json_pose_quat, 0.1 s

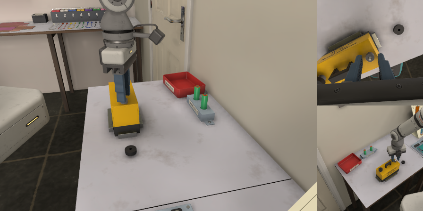R 415 164 936, -1 -1 -100, 5 -100 1, 29. Base. Camera 605 -312 1182, -18 86 -49, 98 20 -1
{"arm": {"position": [0.415, 0.164, 0.936], "rotation": [0.003, 1.000, 0.026, -0.006], "gripper": 0.029}, "base": [0.000, 0.000, 0.000]}

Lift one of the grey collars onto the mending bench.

{"arm": {"position": [0.414, 0.165, 0.925], "rotation": [0.003, 1.000, 0.026, -0.005]}}
